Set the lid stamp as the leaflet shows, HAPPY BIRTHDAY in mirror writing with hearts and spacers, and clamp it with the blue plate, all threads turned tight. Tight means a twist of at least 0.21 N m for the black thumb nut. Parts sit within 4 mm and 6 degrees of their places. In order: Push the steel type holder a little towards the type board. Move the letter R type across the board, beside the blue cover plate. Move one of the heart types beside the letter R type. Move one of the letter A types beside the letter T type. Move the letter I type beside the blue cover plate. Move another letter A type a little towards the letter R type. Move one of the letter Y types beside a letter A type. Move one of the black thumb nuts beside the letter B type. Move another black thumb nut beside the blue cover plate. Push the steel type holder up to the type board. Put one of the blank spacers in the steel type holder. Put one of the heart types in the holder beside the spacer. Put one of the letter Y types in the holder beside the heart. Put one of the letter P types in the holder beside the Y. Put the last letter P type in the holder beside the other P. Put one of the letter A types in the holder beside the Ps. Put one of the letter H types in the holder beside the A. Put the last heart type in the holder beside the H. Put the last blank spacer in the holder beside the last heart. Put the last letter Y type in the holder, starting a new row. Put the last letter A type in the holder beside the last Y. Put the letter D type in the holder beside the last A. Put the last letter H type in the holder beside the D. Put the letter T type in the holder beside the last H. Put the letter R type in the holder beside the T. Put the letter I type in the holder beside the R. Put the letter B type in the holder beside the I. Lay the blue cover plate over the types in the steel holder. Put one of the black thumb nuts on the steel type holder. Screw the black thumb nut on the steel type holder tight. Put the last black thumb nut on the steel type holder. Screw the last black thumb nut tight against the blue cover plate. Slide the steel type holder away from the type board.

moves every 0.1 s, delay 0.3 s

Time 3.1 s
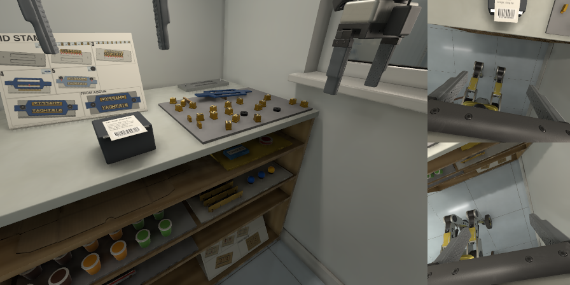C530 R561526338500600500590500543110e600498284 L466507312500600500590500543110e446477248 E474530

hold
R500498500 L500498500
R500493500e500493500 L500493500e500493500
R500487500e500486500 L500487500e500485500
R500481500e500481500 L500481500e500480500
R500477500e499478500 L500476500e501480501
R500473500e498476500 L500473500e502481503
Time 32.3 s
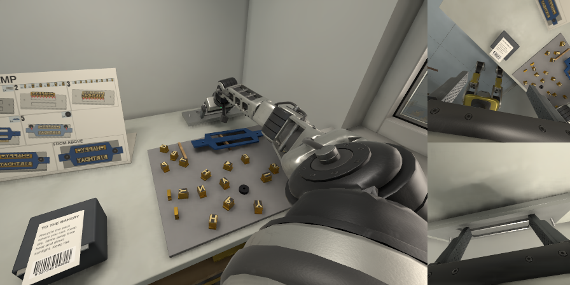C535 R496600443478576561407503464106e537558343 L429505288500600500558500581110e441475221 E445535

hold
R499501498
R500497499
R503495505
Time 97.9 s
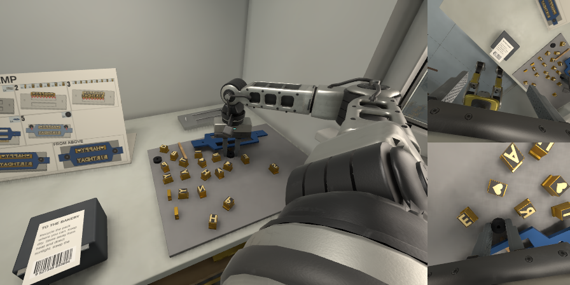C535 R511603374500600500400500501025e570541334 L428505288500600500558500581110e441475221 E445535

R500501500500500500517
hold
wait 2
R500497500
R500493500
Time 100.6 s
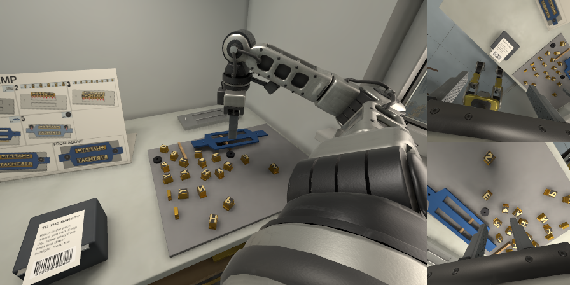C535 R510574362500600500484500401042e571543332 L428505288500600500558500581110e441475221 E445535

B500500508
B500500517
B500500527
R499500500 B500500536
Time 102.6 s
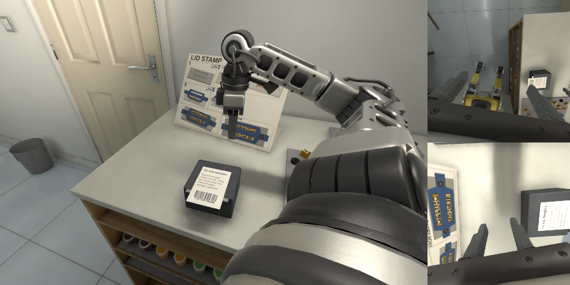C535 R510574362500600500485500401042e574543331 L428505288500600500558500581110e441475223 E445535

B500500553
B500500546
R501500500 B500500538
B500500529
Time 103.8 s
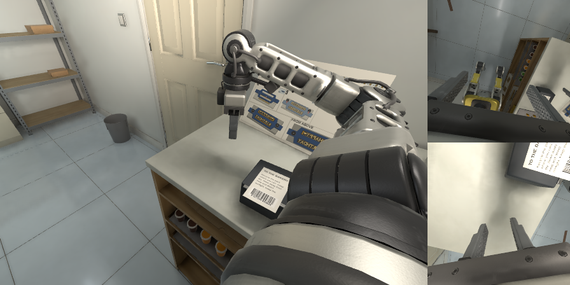C535 R510574362501600500484500401042e570543333 L428505288500600500558500581110e441475222 E445535

B457500501
B472500501
B488500499
B499500492
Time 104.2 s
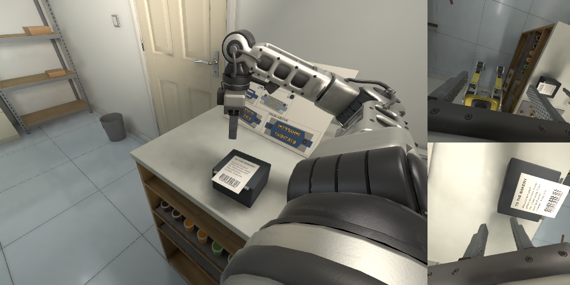C535 R510574362500600500485500401042e569543334 L428505288500600500558500581110e439475223 E445535

B503500480
R501500500 B502500466
R502500500 L502500500 B500500452
R502500500 L502500501 B499500441
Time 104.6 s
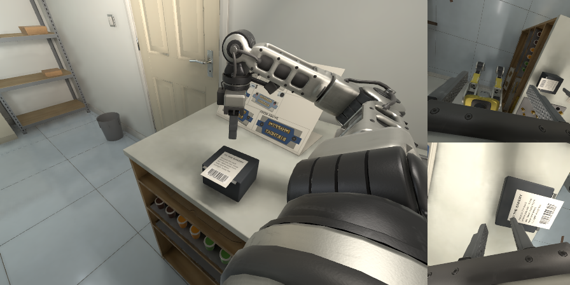C535 R510574362500600500485500401042e571543333 L428505288500600500558500581110e442475221 E445535

B499500433
B500500429
B500500427
R500500500 L500500500 B500500428
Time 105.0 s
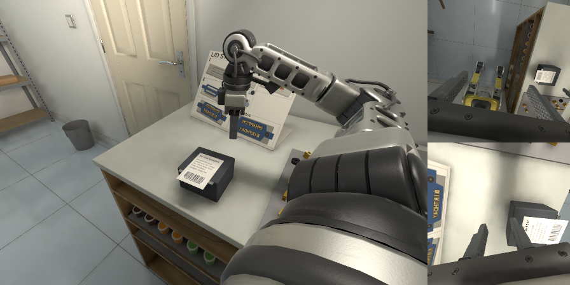C535 R511574362500600500484500401042e568544334 L429505288500600500558500581110e441475220 E445535

B500500432
B500500439
B500500449
B500500461
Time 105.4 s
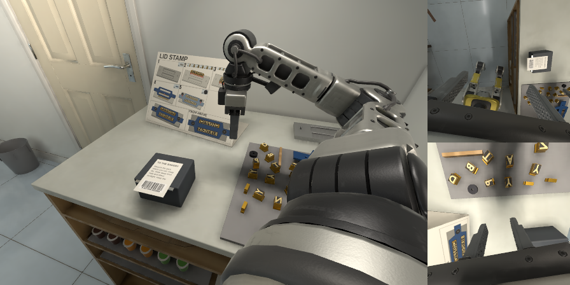C535 R511574362500600500485500401042e568544334 L429505288500600500558500581110e441475220 E445535

R499500500 B500500474
L499500499 B500500488
R498500500
hold
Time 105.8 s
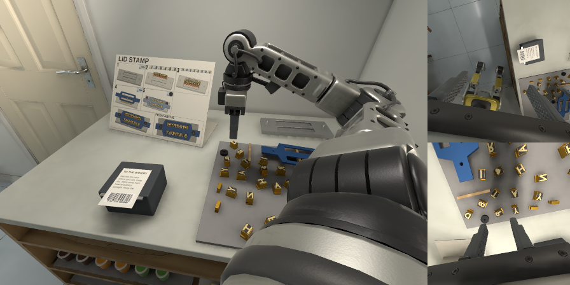C535 R511574362500600500485500401042e571544332 L429505288500600500558500581110e441475222 E445535

hold
L500500500
hold
hold
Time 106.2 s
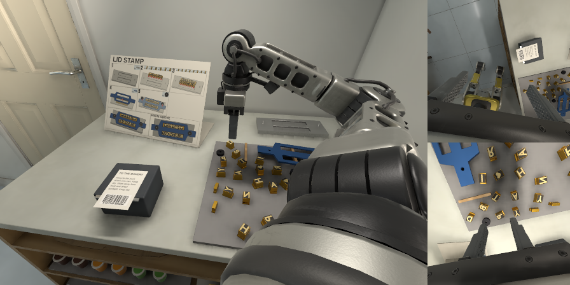C535 R510574362500600500484500401042e571543333 L428505288500600500558500581110e442475221 E445535

R503500506501500500460
R508500514501500500460
R515500526502500500460
R521500537504499500486
R526500545506499499500
R528500548506499499500
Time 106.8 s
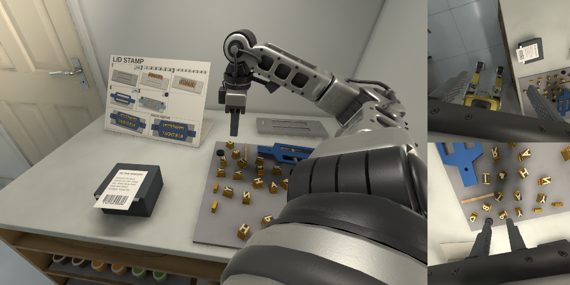C535 R512574365500600501485501401014e571544332 L428505288500600500558500581110e441475221 E445535

R528500549506499499500
R528501550506499499500
R528504550506500499500
R528509550507500499500
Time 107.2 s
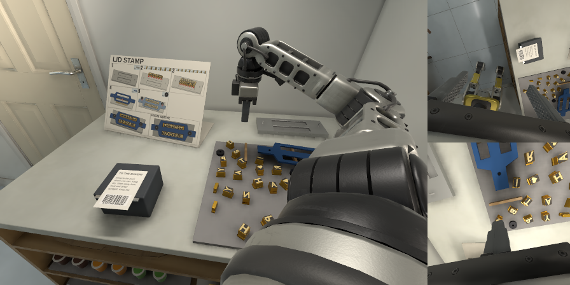C535 R522574383501600507486507401000e571544332 L428505288500600500558500581110e441475221 E445535

R528520550507499499500
R527530549506499499500
R524533544505499499500
R521532538505499499500
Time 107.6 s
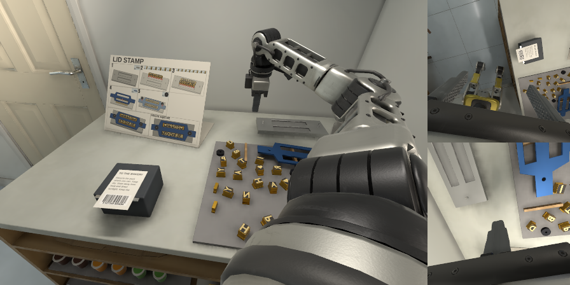C535 R534576404502599515486515402000e568539335 L428505288500600500558500581110e441475221 E445535

R518526531505500499500
R513519523504500500500
R506515515e474501509
R502513508e479500506
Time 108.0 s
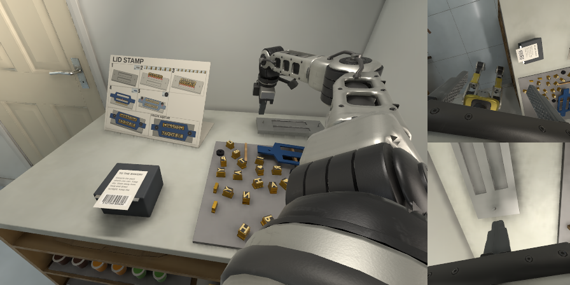C535 R545589422503598522488522403000e559530340 L428505288500600500558500581110e441475221 E445535

R499512504e482499505
R499512501e483496503
R500508501501500500500e488495503
R501504500e492495501
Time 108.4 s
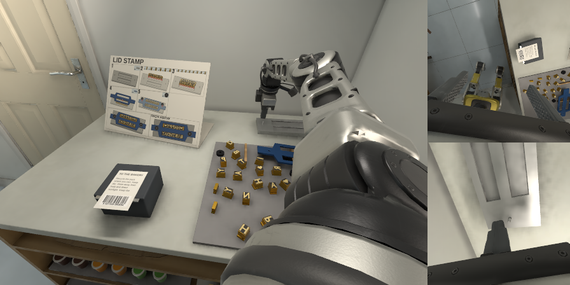C535 R549597429503597525488525404000e548530344 L428505288500600500558500581110e441475221 E445535

R501503499
hold
hold
R500500500
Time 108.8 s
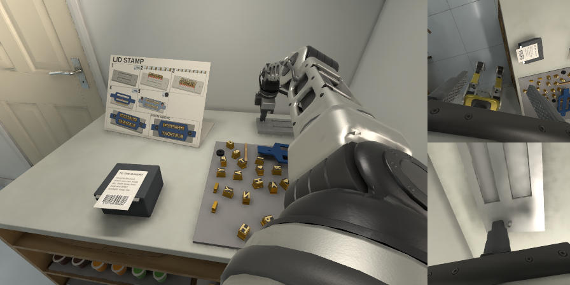C535 R549600429503597526488526404000e543528346 L428505288500600500558500581110e441475221 E445535

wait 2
R500501498
R500502495
R499503493
R499503492
